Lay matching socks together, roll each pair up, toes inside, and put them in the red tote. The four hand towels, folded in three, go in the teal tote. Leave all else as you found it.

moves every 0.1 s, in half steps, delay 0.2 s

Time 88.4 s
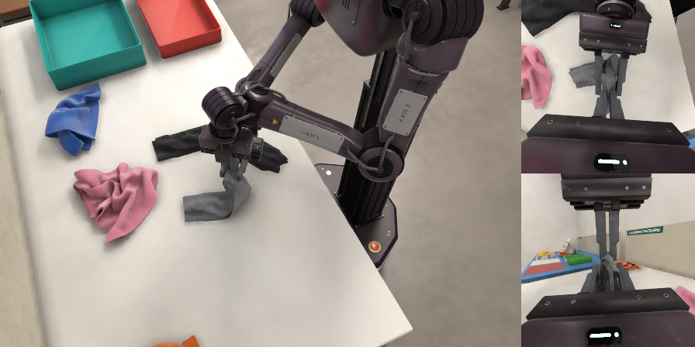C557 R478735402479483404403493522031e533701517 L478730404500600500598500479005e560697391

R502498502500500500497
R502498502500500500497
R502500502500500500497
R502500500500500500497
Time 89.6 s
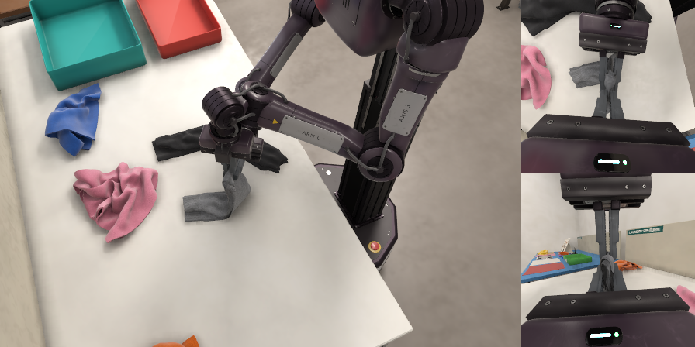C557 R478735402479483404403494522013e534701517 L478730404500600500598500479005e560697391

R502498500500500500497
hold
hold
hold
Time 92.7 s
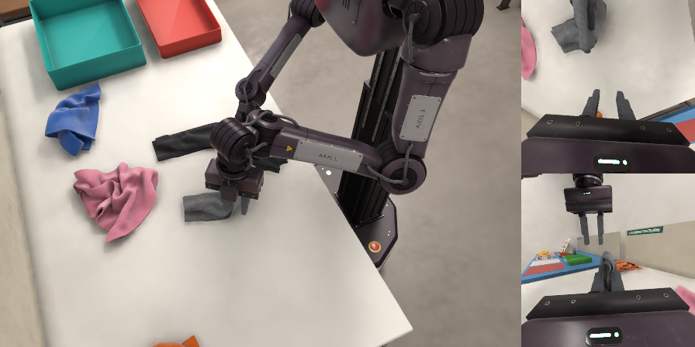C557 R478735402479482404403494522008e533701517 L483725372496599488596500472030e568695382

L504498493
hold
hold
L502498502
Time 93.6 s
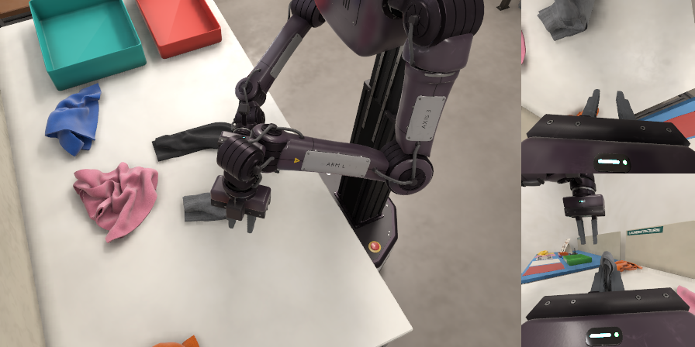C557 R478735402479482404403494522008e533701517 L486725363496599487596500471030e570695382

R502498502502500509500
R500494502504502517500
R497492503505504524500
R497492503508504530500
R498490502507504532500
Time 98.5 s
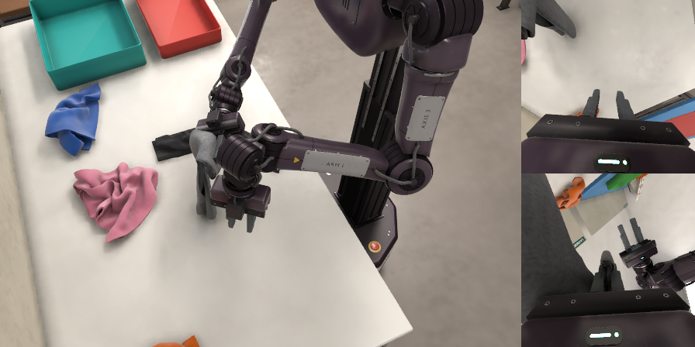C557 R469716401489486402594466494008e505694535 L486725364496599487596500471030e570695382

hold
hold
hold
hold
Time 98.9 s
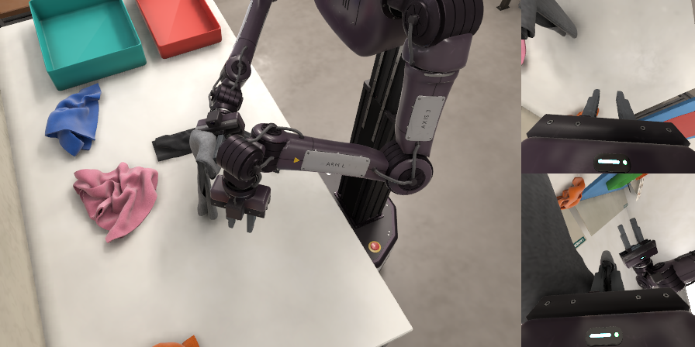C557 R469716401489486402594466494008e505694535 L486725364496599487596500471030e570695382

hold
hold
hold
hold
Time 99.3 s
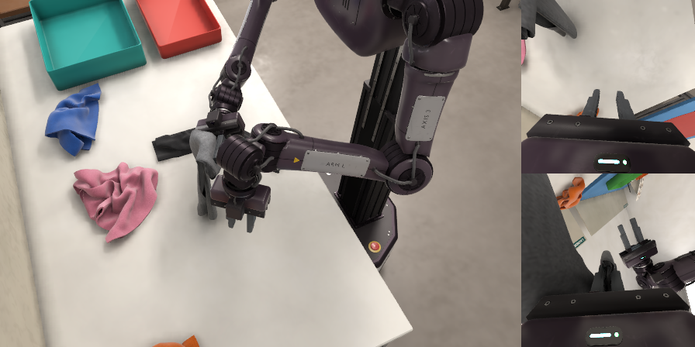C557 R469716401489486402594466494008e505694535 L486725364496599487596500471030e570695382

R502500502507500504500
R502502500514500509500
R502504500522500513500
R502506500528498514500
R502506502530498515500
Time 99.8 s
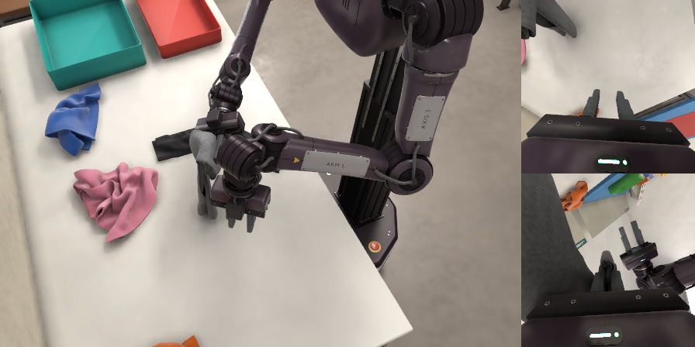C557 R469717401489491401595469492008e504693536 L486725364496599487596500471030e570695382

R502504500532498515500
R504506501531498517500
R502504502529498519500
R499504504520496523500
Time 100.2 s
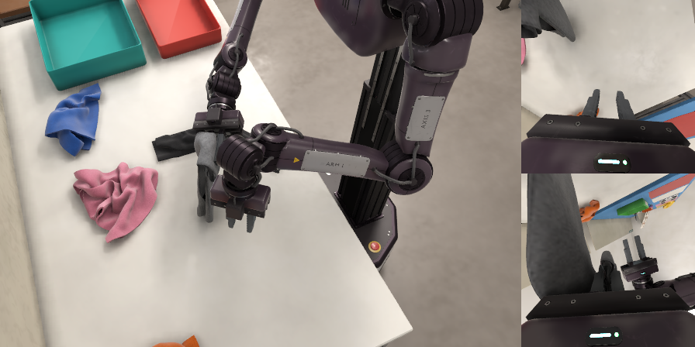C557 R470718400490512401598482488008e499690539 L486725364496599487596500471030e570695382

R500500502508492528500
R502498502503490531500
R500498502503490533500
R499500504503490533500
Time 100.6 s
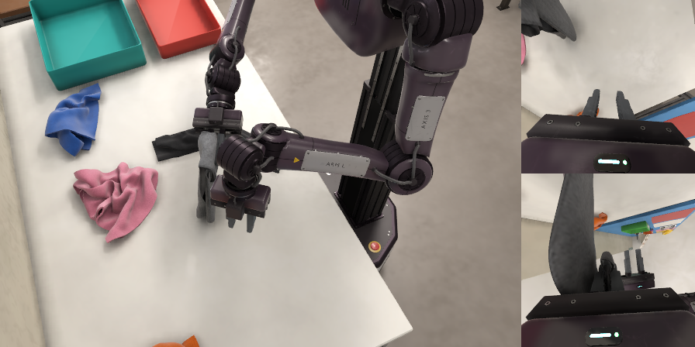C557 R469719401490524403599502490008e495687540 L486725364496599487596500471030e570695382

R499498504503490531500
R500498502503490531500
R500498502503490533500
R500498502503490533500e480486500
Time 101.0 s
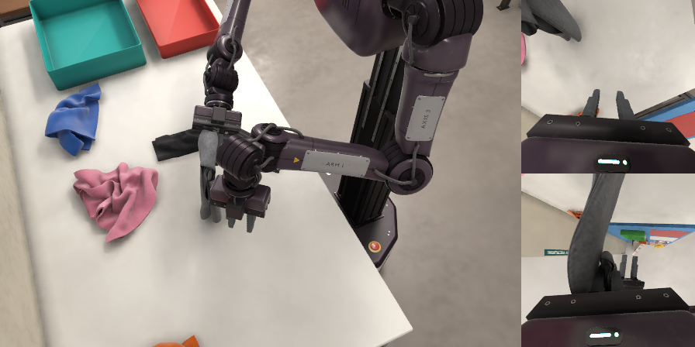C557 R469719401491524403596526498008e492685541 L486725364496599487596500471030e570695382

R499498504503490533500
R499498504503490531500
R502500502503490531500
R500498502501490533500
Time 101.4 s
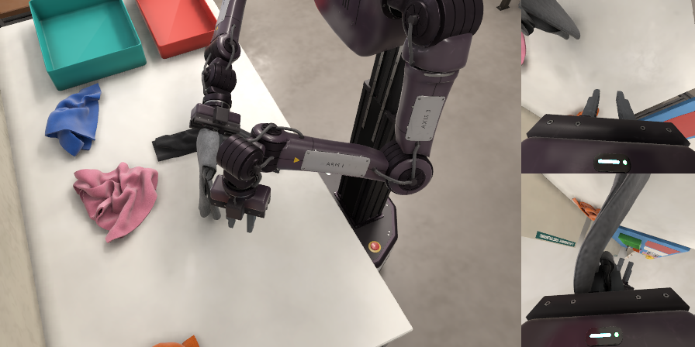C557 R468719401493524403587550506008e488682541 L486725364496599487596500471030e570695382

R500498502501490533500
R500498502503490533500
R500498502503490533500
R500498502501490533500
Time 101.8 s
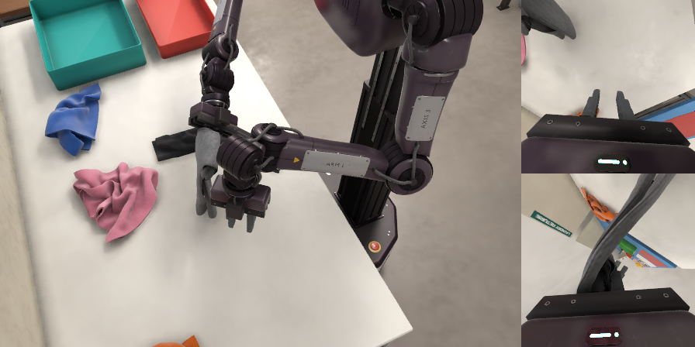C557 R468719401494524403571569513008e486681541 L486725364496599487596500471030e570695382

R502498502501490531500
R502500502501490531500
R500498502501490533500
R499498504503490533500
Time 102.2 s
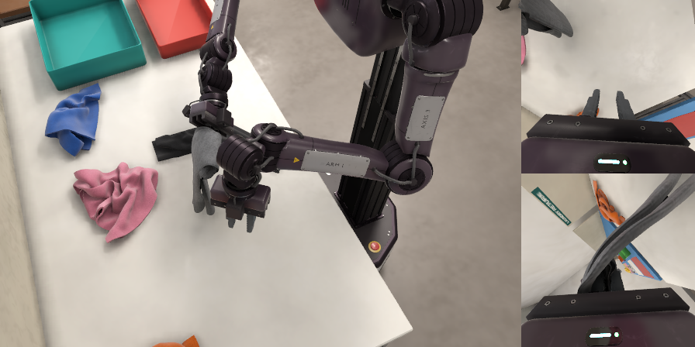C557 R467719402496524403548586519008e483678540 L486725364496599487596500471030e570695382

R499498504501490531500
R500498502500492527500
R502500502502494519500
R502498502500498510500
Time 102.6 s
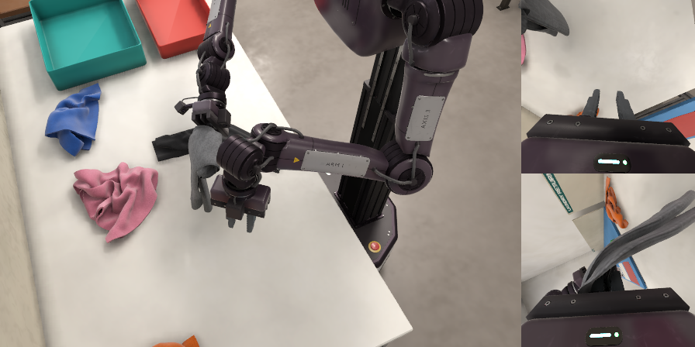C557 R467719402497524403527594523008e481677540 L486725364496599487596500471030e570695382

hold
R502500500500500500500
hold
hold
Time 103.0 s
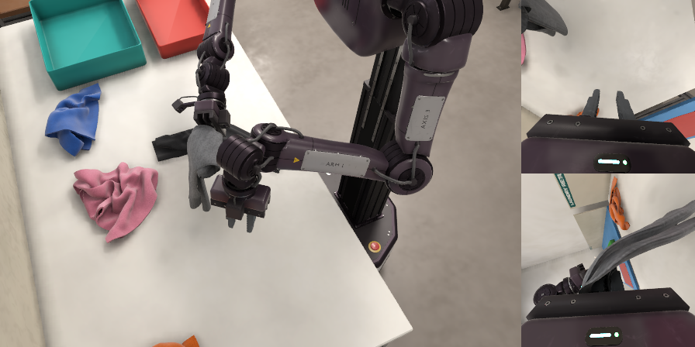C557 R467719402497524403518596523008e480676540 L486725364496599487596500471030e570695382

hold
hold
hold
hold
hold
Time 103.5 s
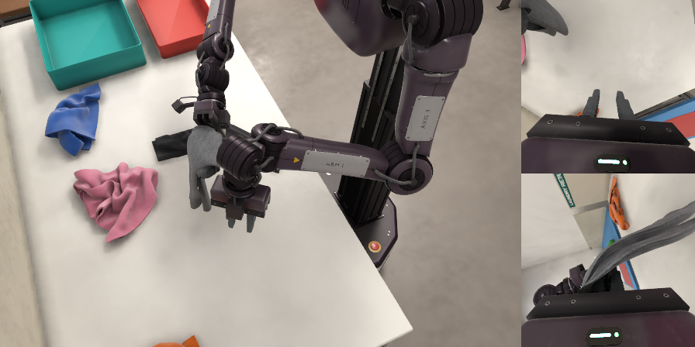C557 R467719402498524403518596523008e480676540 L486725364496599487596500471030e570695382

hold
R502498502498498508500
R502500502496494518500
R502500502494492525500
R502498500493492531500
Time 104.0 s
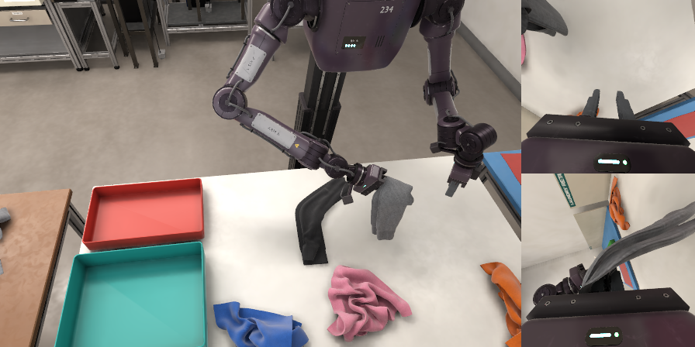C552 R617708395593523472482596520008e487665444 L659714403512599493553500585030e664684489

R500498500466490504500
R498500500466490504500
R498500500466490502500
R498500502464490502500
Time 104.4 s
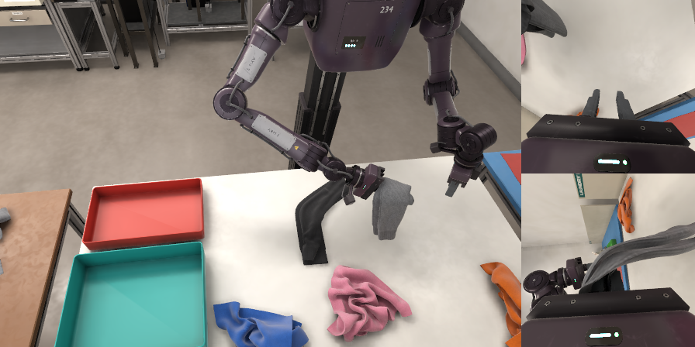C552 R617709395595519474479598495008e487665443 L659714403512599493553500585030e664684489

R498500502464492502500
R498500500464494500500
R498500500464494500500
R500498500464494500500e509494486 L500498502
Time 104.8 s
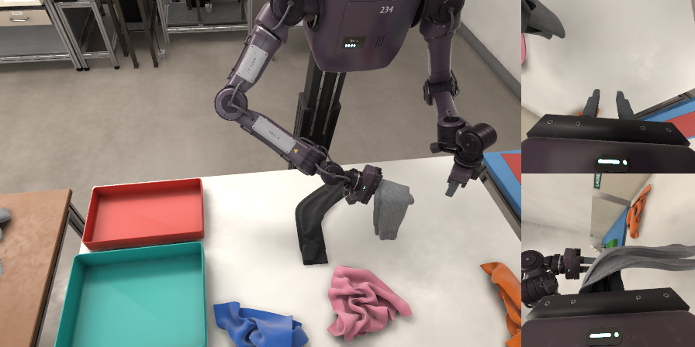C552 R616709395596514476479594471008e488665442 L659714403512599493553500585030e664684489

R498500502464494502500
R498500502464494502500
R498502500464494500500
R498500500464496500500
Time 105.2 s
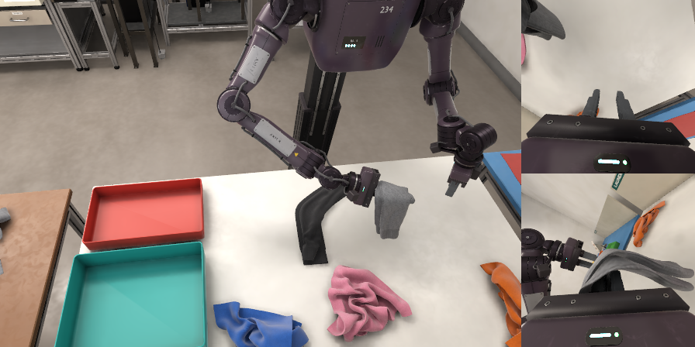C552 R616709394597507478481582446008e490664440 L659714403512599493553500585030e664684489

R498500502464496500500
R498500502466496500500
R498500500464498500500
R498500500464498500500
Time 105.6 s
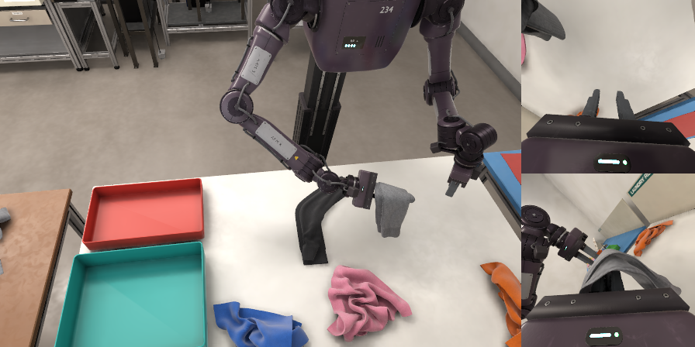C552 R616710394598502480484564425008e492664439 L659714403512599493553500585030e664684489

R498500500464498500500
R498498502464498498500
R498500502464500498500
R498500500464500498500
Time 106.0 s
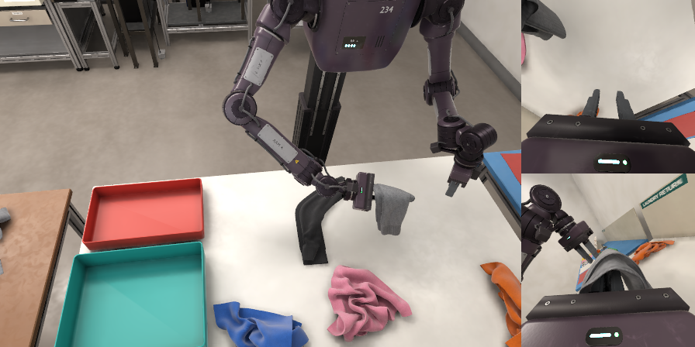C552 R616710394598495482486538409008e495665438 L659714403512599493553500585030e664684489

R498500502464500498500
R498500502466500498500
R498500502472500499500
R498498502480500499500
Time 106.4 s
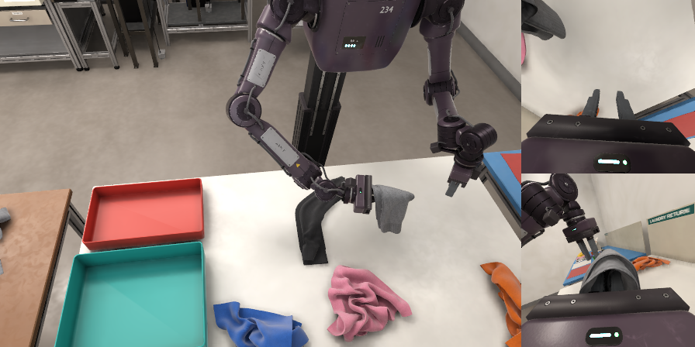C552 R615710393598489484486516402008e497666438 L659714403512599493553500585030e664684489

R498498502488500499500
hold
hold
hold
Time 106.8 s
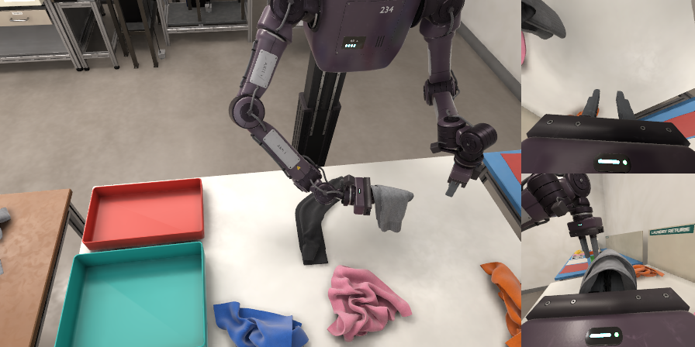C552 R615711393598486486486500401008e499667437 L659714403512599493553500585030e664684489

hold
hold
hold
hold
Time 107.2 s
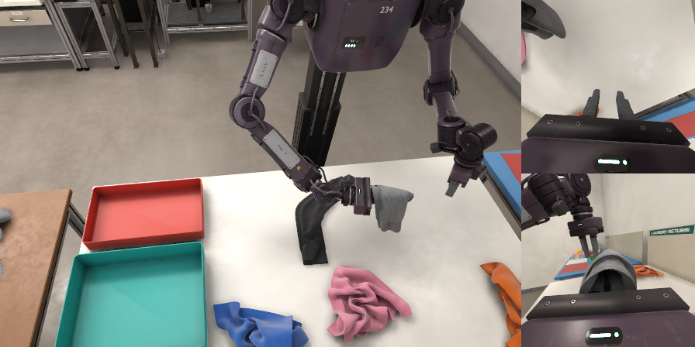C552 R615711393598486486486500401008e499667437 L659714403512599493553500585030e664684489

hold
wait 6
Le482506503
Le466514510
Le458516510
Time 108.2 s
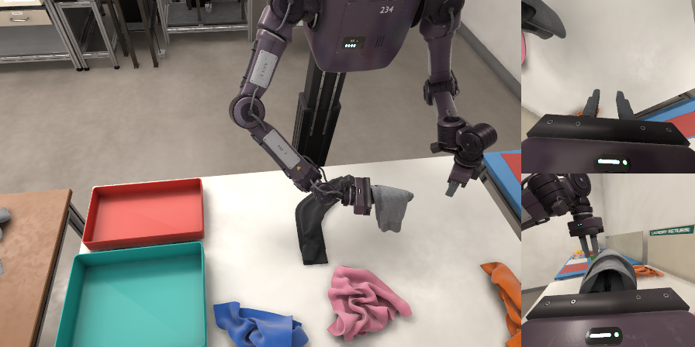C552 R615711393598486486486500401008e499667437 L659714403512599493553500585030e664684489

Le458514508
Le460510506
Le460508504
Le460508500
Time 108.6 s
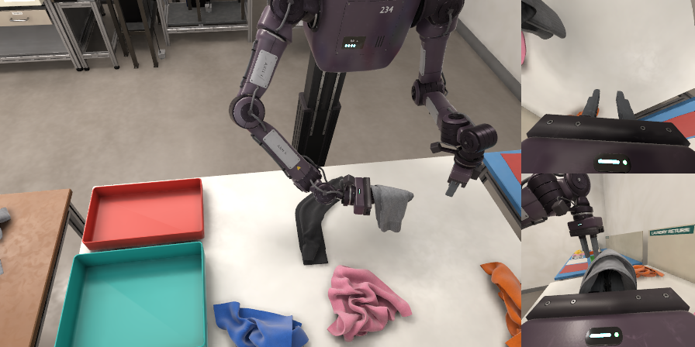C552 R615711393598486486486500401008e499667437 L659714403512599493553500585030e656687492

Le460508496
Le462506494
Le463502490
Le463500486
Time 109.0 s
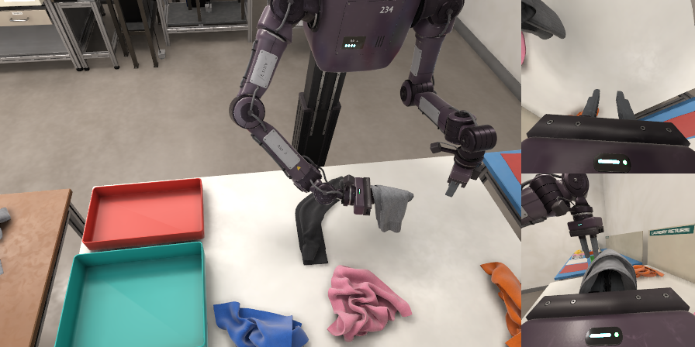C552 R615711393598486486486500401008e499667437 L659714403512599493553500585030e647689493

Le463500484
L500498502e463498480
Le463496478
Le465494474
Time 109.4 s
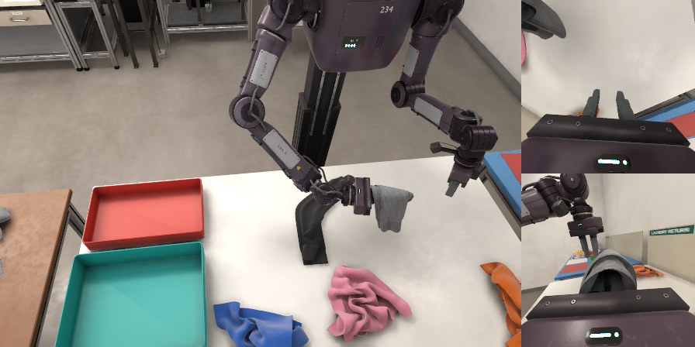C552 R615711393598486486486500401008e499667437 L659714403512599493553500585030e639690491

L500500502500502500540e469494474
R500500502494502502500 L500504500498508498540e485498487
R500500502488502503500 L500508498494514494540
R500500502482500501500 L504514496492522492540
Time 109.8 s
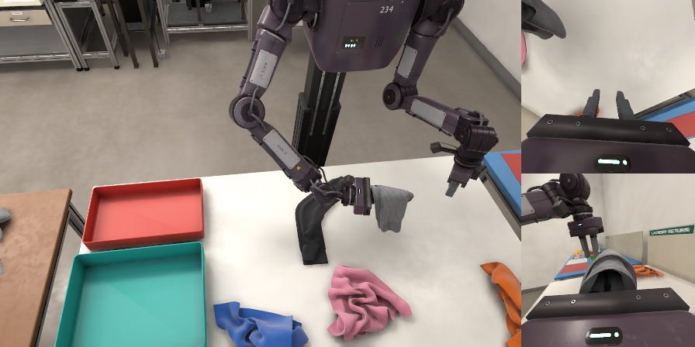C552 R615711393598486486486499401008e499667437 L659714403512599492554500584030e630689487

R500502502476500501500 L504518494489528491540
R500502500474502501500 L504520492487532491527
R500502500474502503500 L502518492487534491500
R500502502472502503500 L502514492487532491500
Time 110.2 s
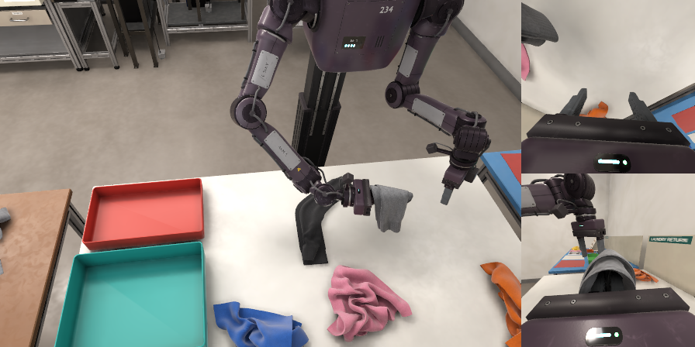C552 R615711393598485487485485402008e500667437 L659718401516597483569501573085e634690490

R500502500472502501500 L500514494489532491500
R500500502474502501500 L500512494489532491500
R500502502476502503500 L500510494490532493500
R500502500476502501500 L498508496494534496500
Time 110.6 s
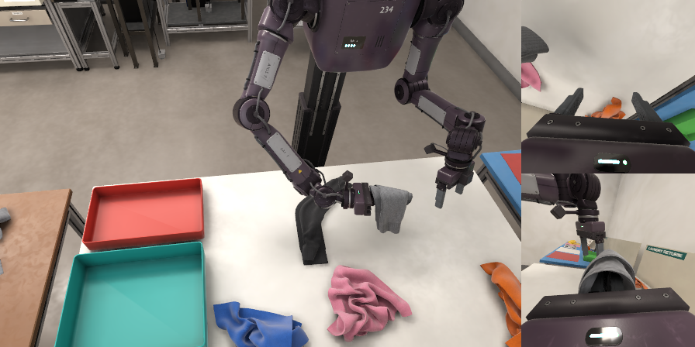C552 R615712393598484489484465408008e502667436 L659722399517594471585501553090e643690497

R500502502478500501500 L496508496496536500500e516496495
R498502502478502501500 L496508494496536500500e514496491
R498500502478502501500 L498506494498536500500e512498491
R498502502478502501500 L496506496498534500500
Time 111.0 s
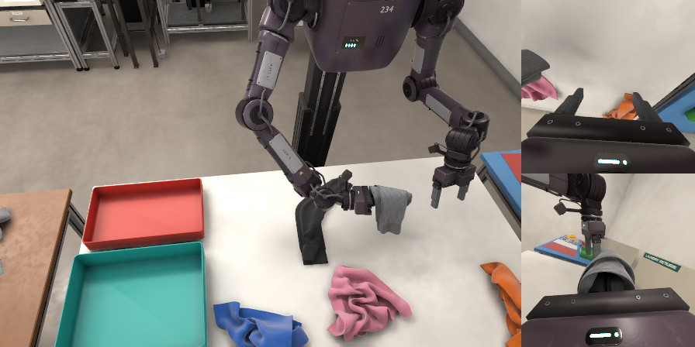C552 R615713393598484491484449415008e504667435 L659724398511592463596501529090e651689500

R498500502478502501500 L496504496496534500500
R500502502478500501500 L498504498496536500500
R500500502478500501500 L498504498498536500500
R500500502478502501500 L496502498498536500500
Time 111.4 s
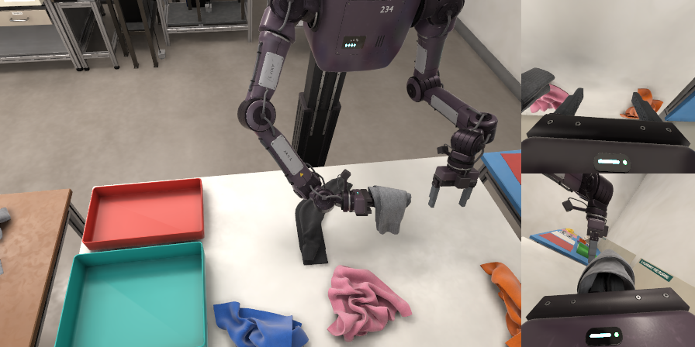C552 R615714393598483492483436425008e506667435 L659725396500591459600501502090e654688499

R498502502478502499500 L494500498498536500500
R498502502478502499500 L494498498498534500500e533490478
R498502502476502501500 L494496500500534498500e549482479
R500500502476502501500 L492498500500536500500e553478479
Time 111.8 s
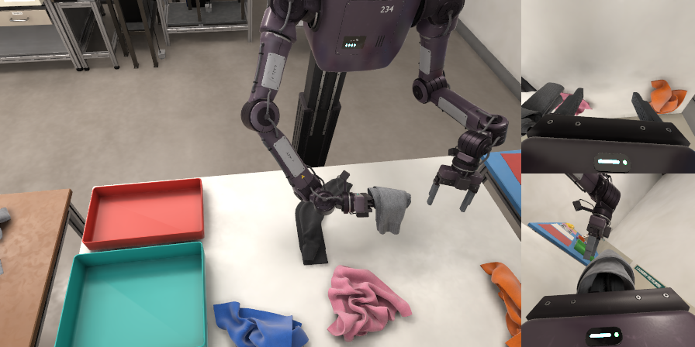C552 R615714393598482494482424437008e508668434 L658726395489591459597501475090e658687496

R500500502478502499500e526504497 L492498500500536500500e551476477
R498502502478502499500 L490500501500536500500e547474478
R498500500476502499500e530506498 L490498501500534500500e543472476
R498500502476502499500 L490498503500534500500e541472474
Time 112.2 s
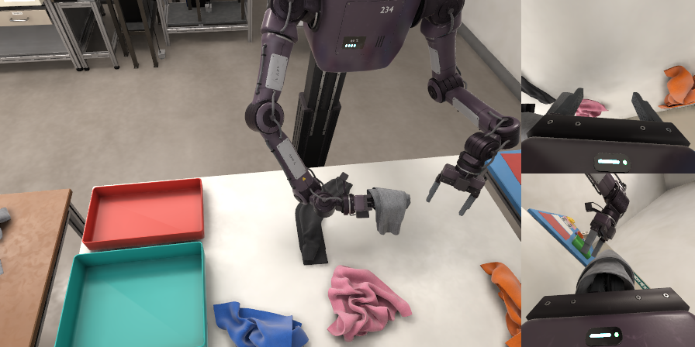C552 R615715393598481496482414452008e512668434 L656726395479591463586500449090e669683493

R498500502476502499500e530508502 L490498503500536500500e537470472
R498500502478502499500 L490496503500536500500e533470470
R498500502478504499500 L490498505500536500500e528470468
R498500504476504499500 L490498507500536498500e528468466
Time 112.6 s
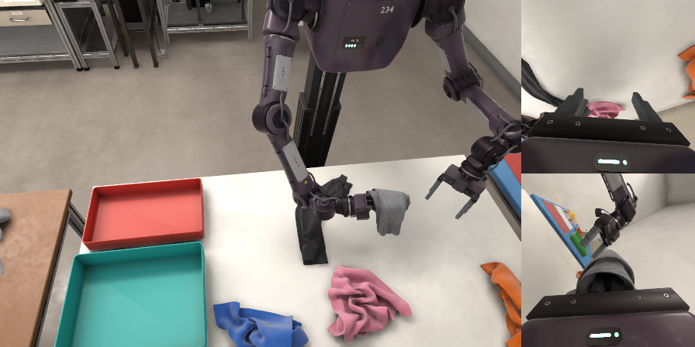C552 R615716392598480498481407468008e517669434 L655726395470591471569500428090e678676488

R496500502476502499500 L492496506502536498500e530464464
R498500502478502499500 L492494504502534498500e528460462
R498502502478502499500 L492494504500534498500e526460463
R498500502476502499500 L492494506500536498500e522460461
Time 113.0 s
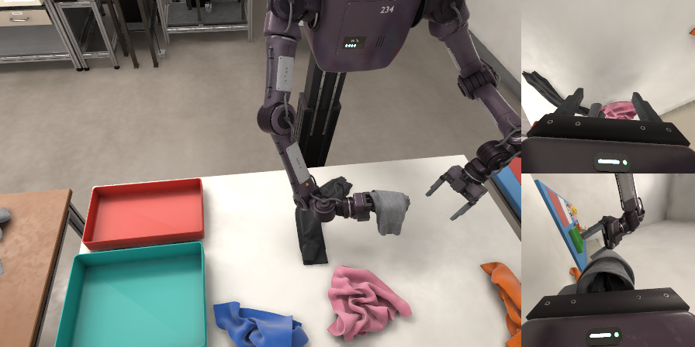C552 R615717392598479499479403487008e522672436 L653726396464591482544500410090e687667481

R498500504478504499500 L494492506502536496500e518458459
R498498502478504497500 L494490504502534496500e514458457
R498496502478502497500e564522533 L492492506500534498500e510460459
R500496502480502499500e572518534 L494494506500528498500e504468466
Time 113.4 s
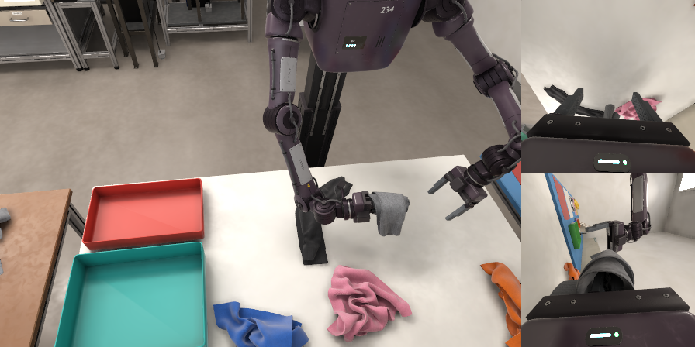C552 R615717392598478501478402502008e525673438 L652725396462592491522500402090e691660475

R498498504486502501500e564508529 L498494504500520498500
R496500506 Le497488482
Re510500503
L496496502500500500500
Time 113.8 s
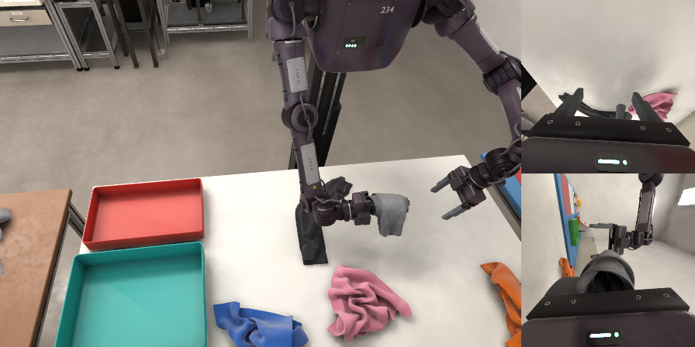C552 R616718392598478502478403515008e539677445 L651724397462593499503500400090e693653469

hold
hold
hold
hold
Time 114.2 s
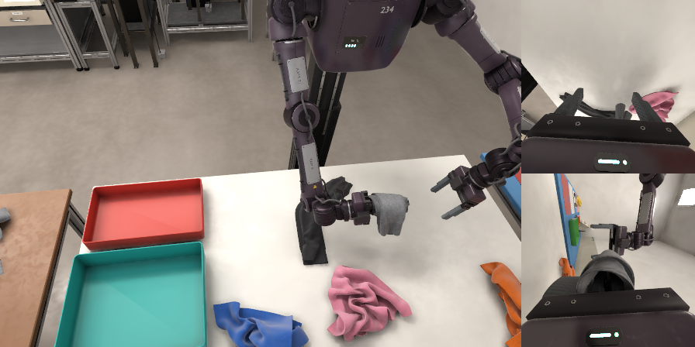C552 R615718392598478502478404514008e540677446 L651724397462593499503500400090e693653469

R496494504
R496494504
hold
hold
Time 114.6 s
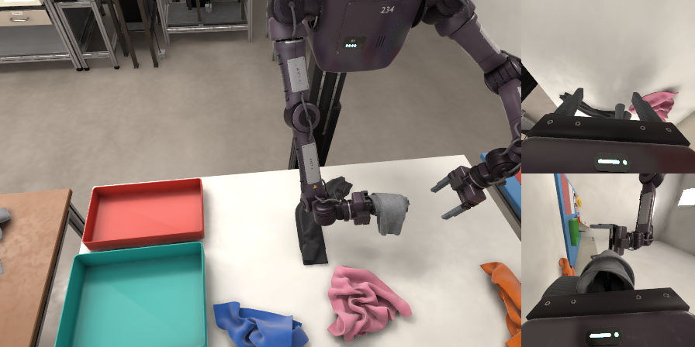C552 R615718392598478502478403514008e540677446 L651724397462593499503500400090e693653469

hold
hold
hold
hold
hold
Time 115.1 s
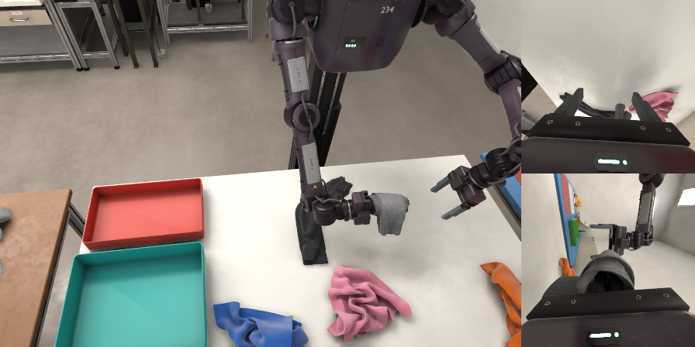C552 R615717392598478502478404514008e540677446 L651724397462593499503500400090e693653469

hold
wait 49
L490488497506502496520e496474466
L484478491514504493500e493446438
L477472483519506489500e480424417
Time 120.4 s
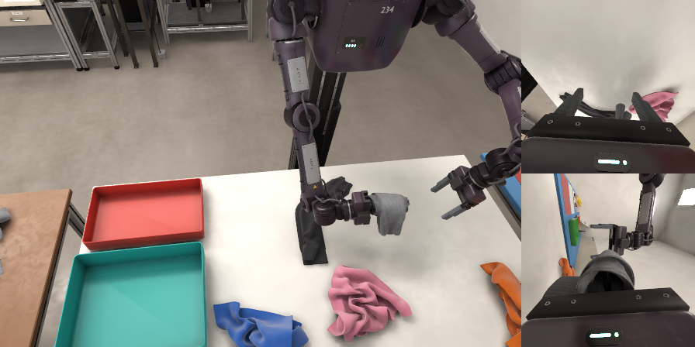C552 R615718392598478502478404514008e540677446 L651724397462593499503500400090e693653469

L473468483523506487500e463416408
L469466484525506485500e441412401
L463470486527508485500e415412400
L459476490527508485500e391424404
